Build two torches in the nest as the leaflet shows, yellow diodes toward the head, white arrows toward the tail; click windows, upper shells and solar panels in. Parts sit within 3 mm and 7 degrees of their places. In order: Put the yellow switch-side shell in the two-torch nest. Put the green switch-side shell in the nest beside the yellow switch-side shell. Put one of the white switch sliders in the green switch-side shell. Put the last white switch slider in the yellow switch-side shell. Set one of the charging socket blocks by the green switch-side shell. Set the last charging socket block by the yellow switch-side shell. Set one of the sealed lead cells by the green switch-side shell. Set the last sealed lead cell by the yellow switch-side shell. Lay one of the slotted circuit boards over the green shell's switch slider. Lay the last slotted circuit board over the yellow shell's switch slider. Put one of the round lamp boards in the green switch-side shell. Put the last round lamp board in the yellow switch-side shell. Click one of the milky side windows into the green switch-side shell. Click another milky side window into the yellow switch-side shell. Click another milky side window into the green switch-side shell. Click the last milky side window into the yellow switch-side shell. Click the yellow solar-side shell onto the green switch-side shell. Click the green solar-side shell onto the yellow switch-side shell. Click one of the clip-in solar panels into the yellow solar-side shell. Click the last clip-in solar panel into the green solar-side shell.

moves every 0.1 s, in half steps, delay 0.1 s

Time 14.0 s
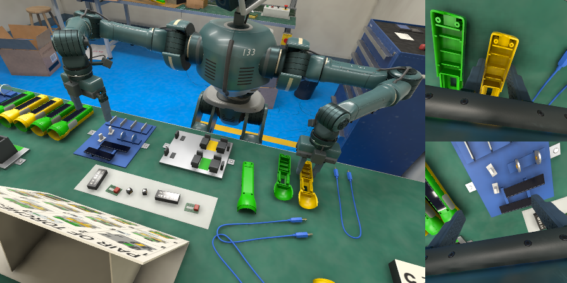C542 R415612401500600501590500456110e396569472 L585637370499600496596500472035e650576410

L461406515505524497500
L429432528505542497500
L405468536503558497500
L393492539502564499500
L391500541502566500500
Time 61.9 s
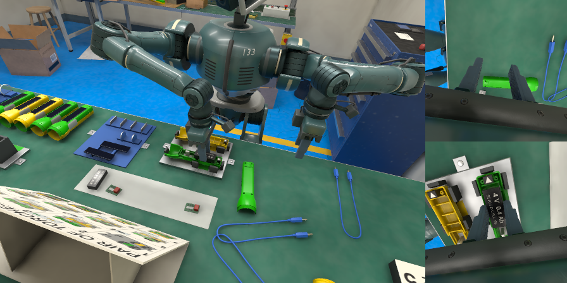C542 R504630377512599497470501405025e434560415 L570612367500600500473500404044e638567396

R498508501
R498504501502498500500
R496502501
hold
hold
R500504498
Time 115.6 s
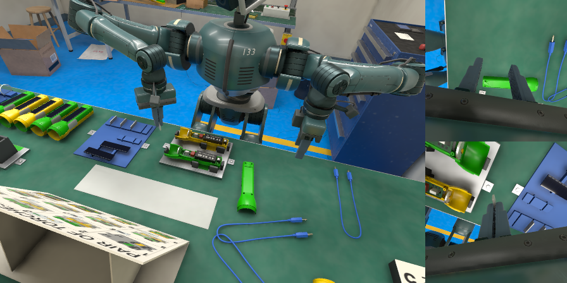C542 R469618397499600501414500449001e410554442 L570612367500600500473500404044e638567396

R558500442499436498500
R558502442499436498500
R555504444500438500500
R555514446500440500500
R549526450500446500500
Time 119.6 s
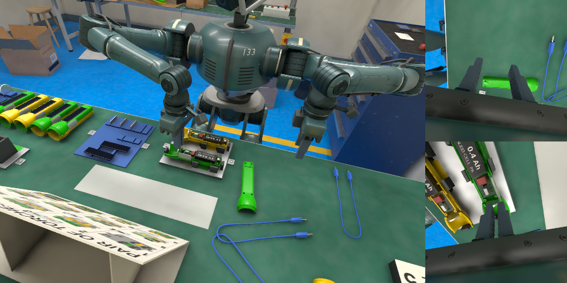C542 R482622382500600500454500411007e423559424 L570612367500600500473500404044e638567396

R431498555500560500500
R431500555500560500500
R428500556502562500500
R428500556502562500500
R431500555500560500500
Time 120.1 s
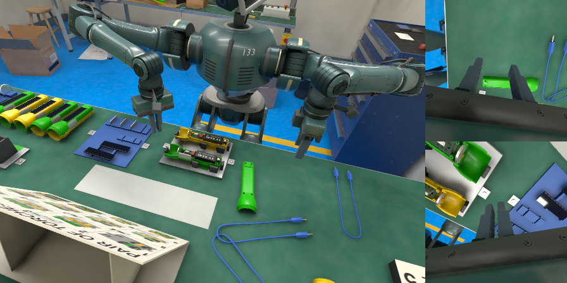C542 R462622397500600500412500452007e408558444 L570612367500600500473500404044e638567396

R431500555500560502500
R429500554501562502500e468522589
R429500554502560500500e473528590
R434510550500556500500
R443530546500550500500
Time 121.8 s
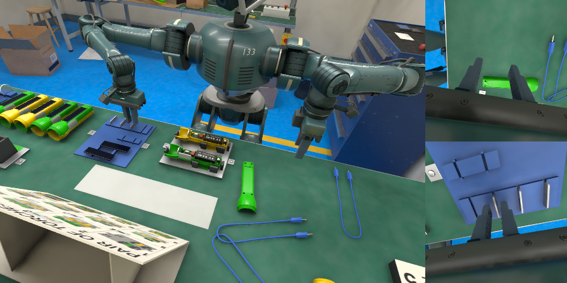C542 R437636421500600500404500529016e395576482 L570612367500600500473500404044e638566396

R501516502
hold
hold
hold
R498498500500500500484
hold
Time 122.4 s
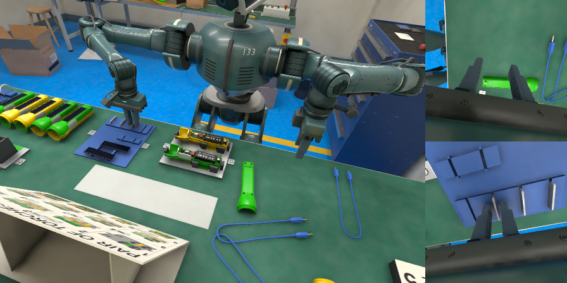C542 R437638421500600500404500529015e395576482 L570612367500600500473500404044e638566396

R500500500
hold
hold
hold
R500476500
R502448499500498500500
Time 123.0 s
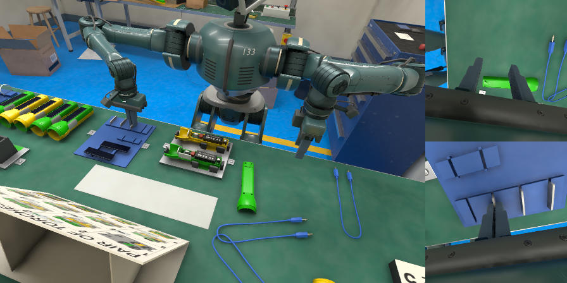C542 R437636421500600500404500529001e395576483 L570612367500600500473500404044e638566396

R518422492500486500500e504468483
R537410484500472500500e507450463
R557434477500454500500e512442443
R573470471500442500500
R580492468500436500500
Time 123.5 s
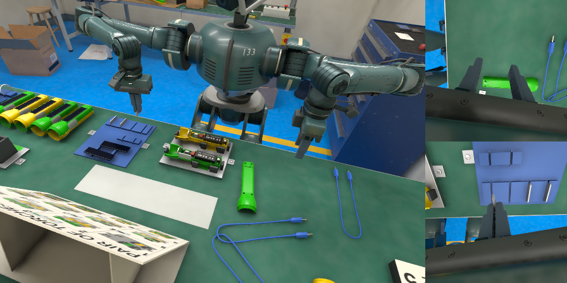C542 R449618416499600500400499497001e397563471 L570612367500600500473500404044e638567396

R582500469500436498500
R582502469500436498500
R580500466500438500500e542468414
R580500466500436500500e547472417
R580500468500436498500e551480420
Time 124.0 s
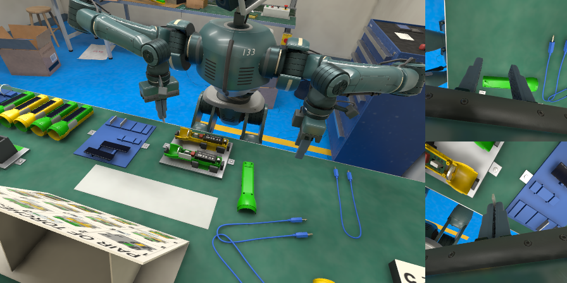C542 R471618407499600500420499440001e408554446 L570612367500600500473500404044e638567396

R580502468500436498500e554488423
R580504468498438500500
R577514472498440500500
R568526474500446498500
R541538483500466498500
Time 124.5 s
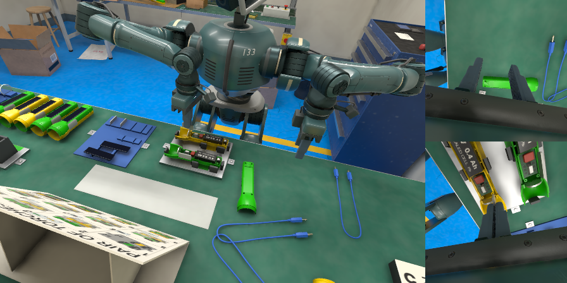C542 R491620400500600500462500408001e421553429 L570612367500600500473500404044e638567396

R516540494500488498500
R502526499
R498508500500500500500
hold
hold
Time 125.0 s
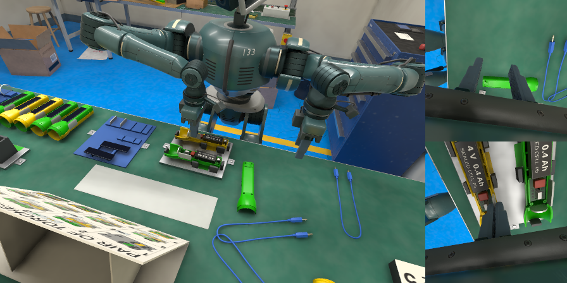C542 R494627398500600501471501404001e425557423 L570612367500600500473500404044e638567396

R500500500
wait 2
R500510500
R498520500500502498500
R500520502
R500518502
R500516500
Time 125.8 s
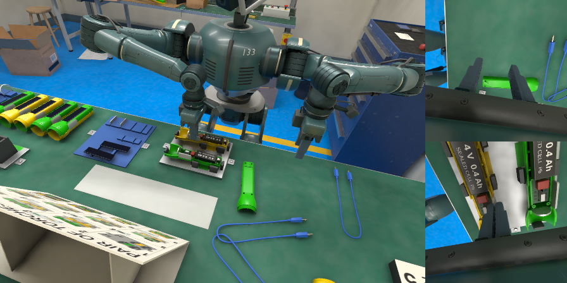C542 R494630398501600501470501404001e425559423 L570612367500600500473500404044e638567396

R500518500
hold
R500516502500500500500
R500508502
R500502502e504492501
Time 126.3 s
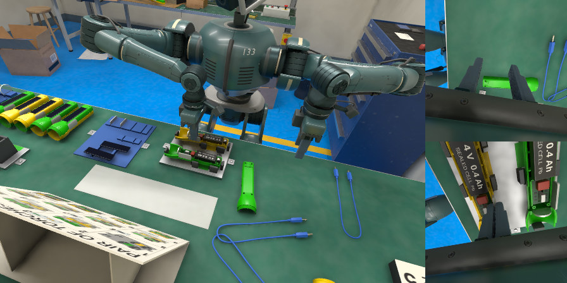C542 R494630398501600500471500404001e425559423 L570612367500600500473500404044e638567396

R500500502
hold
hold
R500500500500500500510
R500500500500500500507
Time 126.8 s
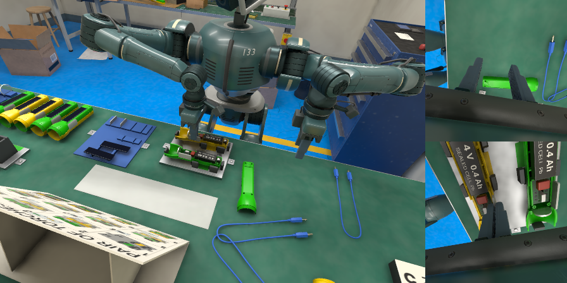C542 R494630398501600500470501404006e425558423 L570612367500600500473500404044e638567396

hold
hold
R498496500
R496478501
R489460503500506502500
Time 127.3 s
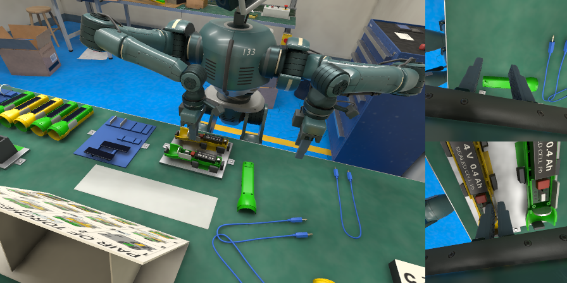C542 R494628399501600500470501404007e424557424 L570612367500600500473500404044e638566396

R460460513500526502500
R431472522500548502500
R413486528500558500500
R408496531500560500500
R406500530500560500500e440510590
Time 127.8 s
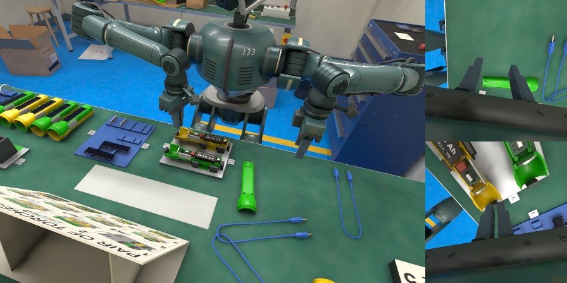C542 R478622404500600500438500421007e414555436 L570612367500600500473500404044e638566396

R406500530500562500500
R408500531502562500500
R408500531501560502500
R406500528501560502500
R408500529500560502500
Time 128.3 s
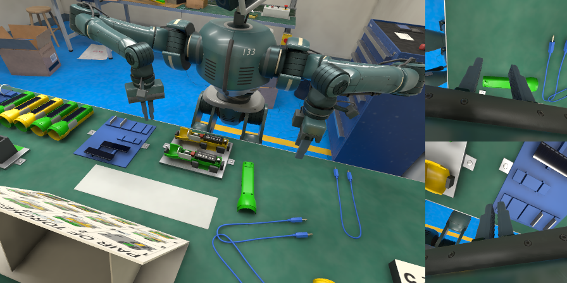C542 R450622413500600500404500474007e398564467 L570612367500600500473500404044e638566396

R406500530500560500500
R408502529502558500500
R420520525501552502500
R435538521500542502500
R460544511500524500500
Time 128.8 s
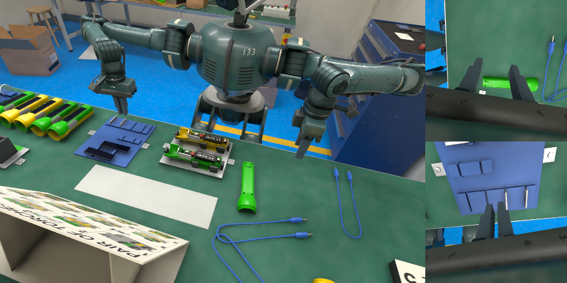C542 R429625420501600500402501521007e395575485 L570612367500600500473500404044e638566396

R485540502500510500500
R498524500
hold
R500500500
hold
R500500500
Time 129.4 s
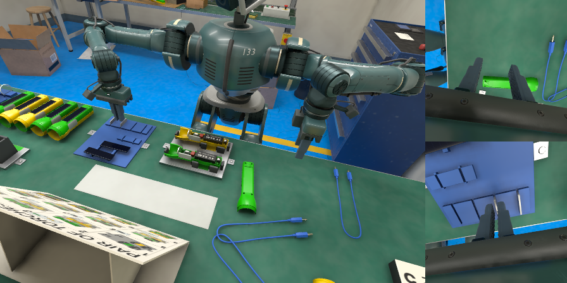C542 R426632421501600500404501529007e395579489 L570612367500600500473500404044e638566396

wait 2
R503512511502500500509
R507524520502502500500
R508528516
R504526507
R500516502
hold
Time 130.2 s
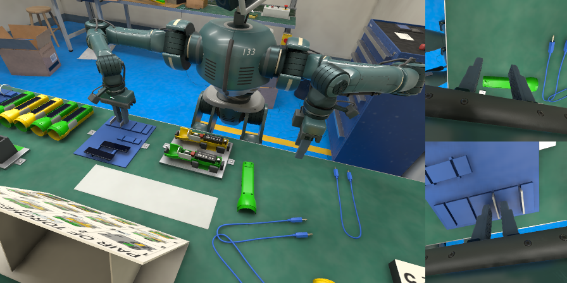C542 R427637424500600500404500530016e395581491 L570612367500600500473500404044e638566396

hold
hold
R500500500500500500484
hold
hold
hold
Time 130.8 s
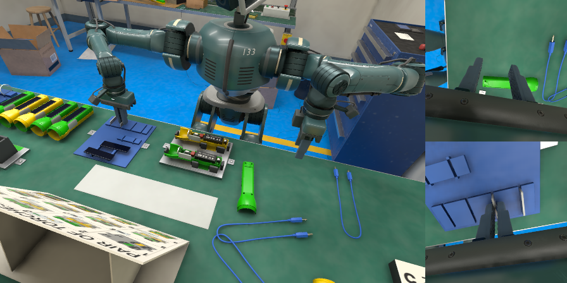C542 R427638424500600500404500530003e395581492 L570612367500600500473500404044e638566396

hold
hold
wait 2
R500474500
R503446497500498500500
R519420488500486500500
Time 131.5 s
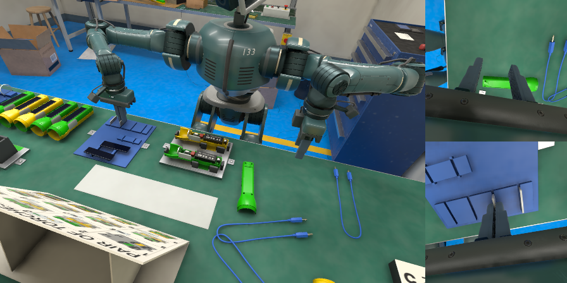C542 R427632424500600500404500529001e395581491 L570612367500600500473500404044e638566396

R539410475500472500500e497450452
R563436460500456500500e504428425
R582472450500442500500
R590494446500436500500
R592500445500434500500
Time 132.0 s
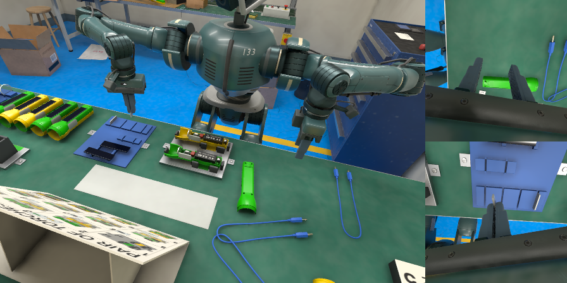C542 R443618414500600500400500491001e396567476 L570612367500600500473500404044e638567396

R592502445499436498500
R592502445499436498500e544464398
R592502445500434498500e552468400
R593502443500434500500
R593502443499434498500
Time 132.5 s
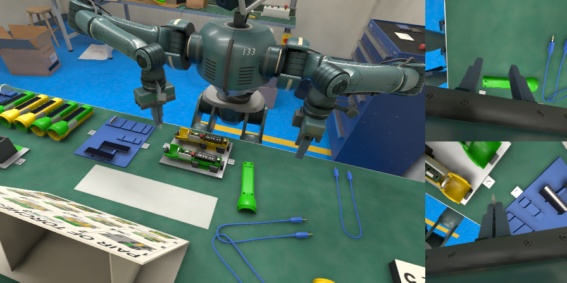C542 R467618399499600501424500435001e407555447 L570612367500600500473500404044e638566396

R590504444499436498500
R585514449500440498500
R573528454500448500500e562512433
R546538472500466498500
R517540490
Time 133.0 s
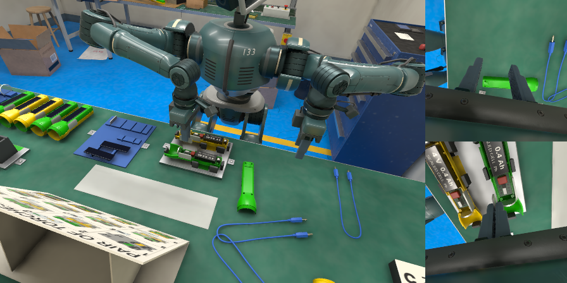C542 R490622386500600501469501405001e425556424 L570612367500600500473500404044e638566396

R501528496
R500510500500500500500
R500500500
hold
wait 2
R500510500498500500500
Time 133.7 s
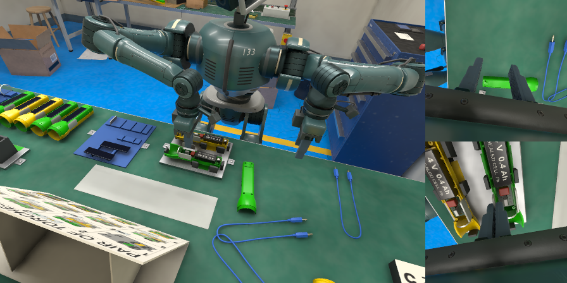C542 R491627385500600501471501404001e426559421 L570612367500600500473500404044e638566396

R500520500
R500522500
R500518500
R500516500
R498518500
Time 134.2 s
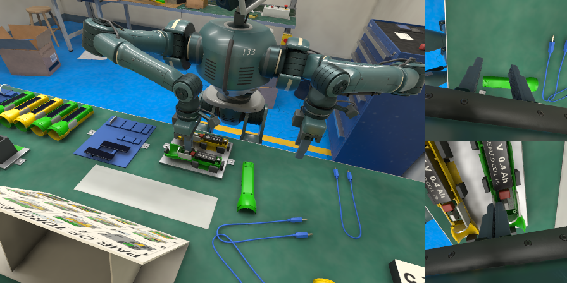C542 R491630385500600500471500404001e426561421 L570612367500600500473500404044e638566396

hold
hold
R498510500
R498502500
R500500500
hold
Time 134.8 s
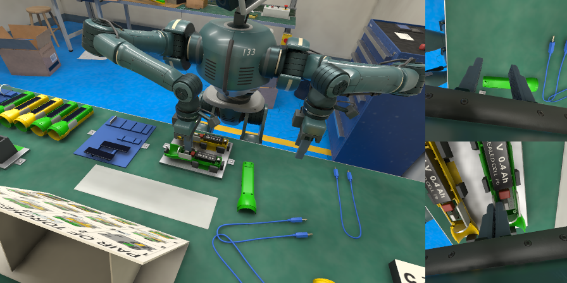C542 R491630385501600500471500404001e426561421 L570612367500600500473500404044e638567396

hold
hold
R500500500500500500510
R500500500500500500507
hold
hold
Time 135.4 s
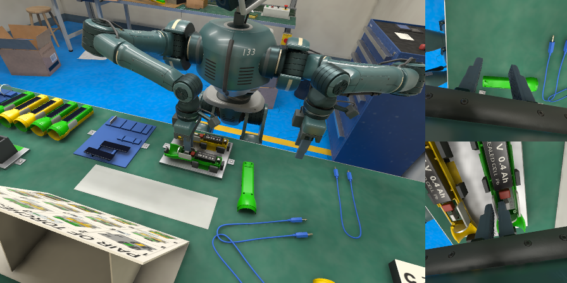C542 R490630385500600500471500404007e426561421 L570612367500600500473500404044e638566396

R498488501
R495466503500502500500
R474456512500516500500
R439466530500538500500e454476554
R410480546500554500500
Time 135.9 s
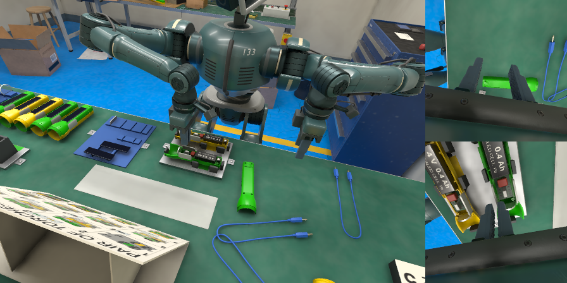C542 R486624387500600500463500407007e424558424 L571612367500600500473500404044e638566396

R401492552500560500500
R396498553500562500500
R396500553500562500500
R396500553501562502500e445522606
R398500553501562502500e455526608
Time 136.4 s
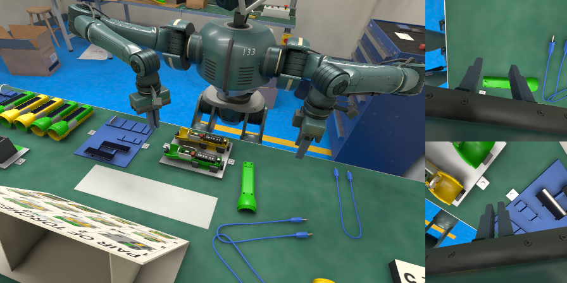C542 R456622403501600499415500447007e402560455 L570612367500600500473500404044e638567396

R398500553502562500500e463538608
R396500553502562500500e471548608
R397500551501560502500e480554604
R396500553501562502500e490560598
R404512548500558502500e499558586
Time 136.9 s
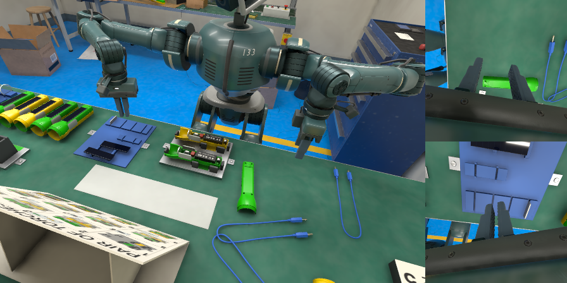C542 R431622416501600500400501497007e395571479 L570612367500600500473500404044e638567396

R418530539500548500500
R444542527502532500500
R472544514502516500500
R491532504
R498516500
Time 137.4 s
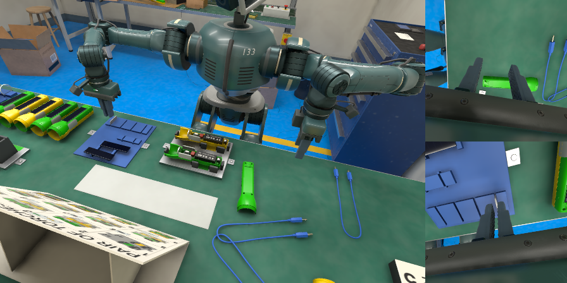C542 R416631424502600500404502529007e396583496 L570612367500600500473500404044e638566396

hold
hold
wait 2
R505510512500500502509
R509522523
R506528518
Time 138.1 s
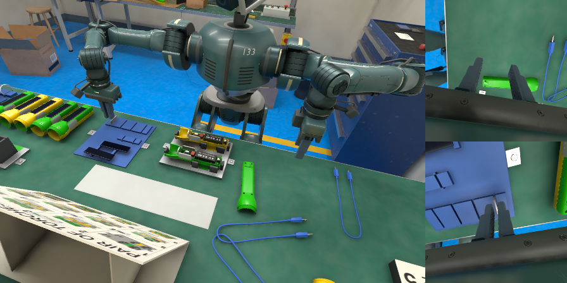C542 R417633425500600500404500529016e397585498 L570612367500600500473500404044e638566396

R502526507
R501514502
hold
hold
hold
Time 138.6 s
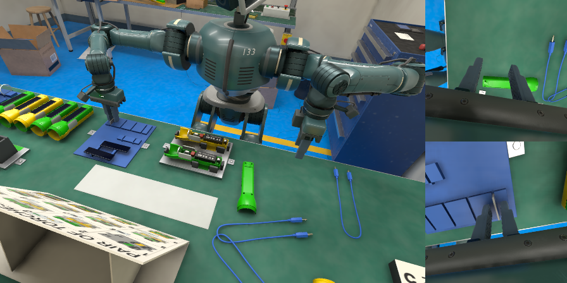C542 R417637427500600500404500529016e397586499 L570612367500600500473500404044e638566396

R500502500500500500484
hold
R500500500
hold
hold
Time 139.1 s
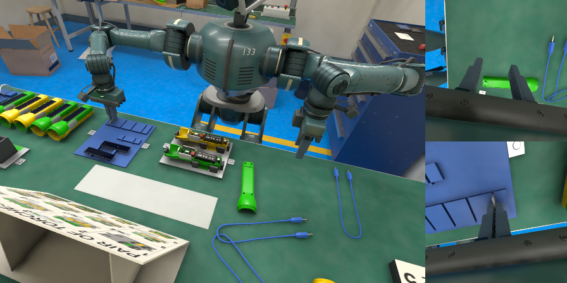C542 R417638427500600500404500529001e397586499 L570612367500600500473500404044e638566396

hold
R498474500
R502446499500498500500
R522420493500488500500
R548410487500474500500
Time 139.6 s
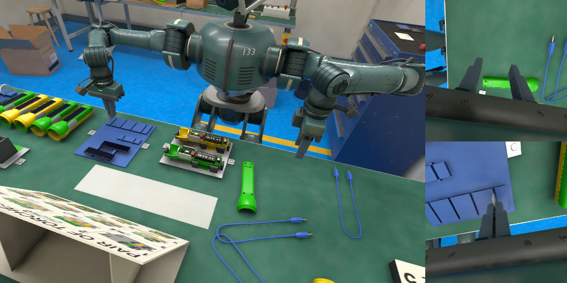C542 R419627426500600499403500525001e396584497 L570612367500600500473500404044e638566396

R580436479502456500500
R603474474502442500500e494436424
R614494473500436498500e503432414
R616500471500434498500e511428404
R616502471500434498500
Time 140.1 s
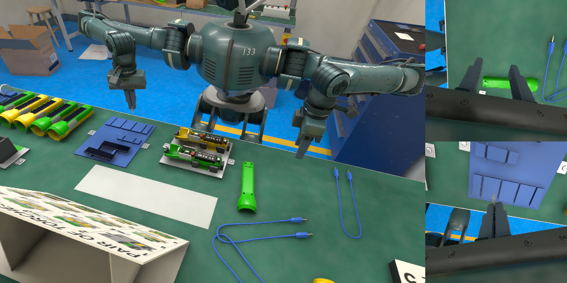C542 R446618420499600500404499473001e396566475 L570612367500600500473500404044e638566396

R617502469499434498500
R616502471499434498500
R616502471500434498500e560452383
R617502469500434498500e572460386
R615504469500436498500e576474391
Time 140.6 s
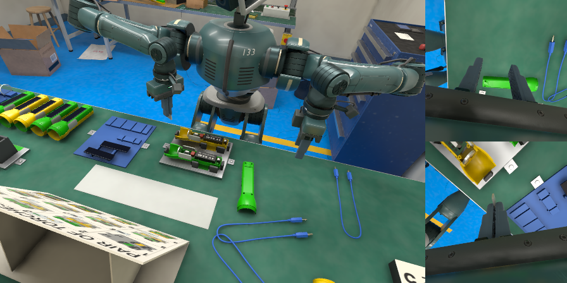C542 R474618413499600500433500426001e406554450 L570612367500600500473500404044e638567396

R606514473499440498500e578490402
R593526476499448496500e570506418
R560538484501468496500e545516445
R522542493500486498500
R505528497499496498500
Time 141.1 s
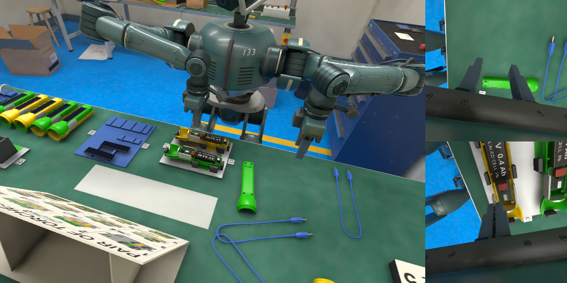C542 R496626407500600501471501404001e426553425 L570612367500600500473500404044e638566396

hold
hold
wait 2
R498510500
R498520500
R500522500
